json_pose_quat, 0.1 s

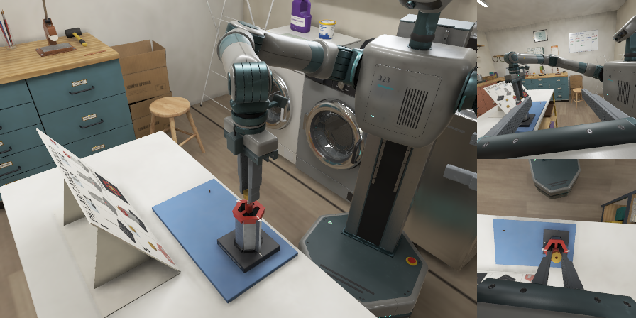R 724 -141 1060, 0 1 -100, 35 94 1, 24. L 516 216 1188, -14 -99 -7, -99 14 5, 128. Base. Camera 1208 202 1567, -65 -50 -58, -61 80 -1
{"right": {"position": [0.724, -0.141, 1.060], "rotation": [0.000, -0.177, -0.984, -0.004], "gripper": 0.024}, "left": {"position": [0.516, 0.216, 1.188], "rotation": [0.527, 0.493, -0.540, 0.433], "gripper": 0.128}, "base": [0.000, 0.000, 0.000]}

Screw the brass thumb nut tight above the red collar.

{"right": {"position": [0.724, -0.141, 1.057], "gripper": 0.000}, "left": {"position": [0.516, 0.215, 1.188]}}
